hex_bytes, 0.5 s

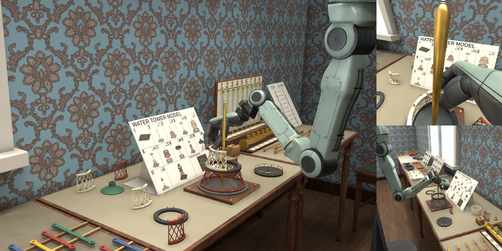R 94 423 1498, -34 86 -38, -79 -4 62, 0, tips 19 45 148, 30 65 149, 8 63 149, -14 52 68. Base. Camera 1348, 0 22 98, 100 -1 0

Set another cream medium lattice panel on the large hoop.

800800800800800800D927FC78480C80285D80D80289480E80D7D286F800800800
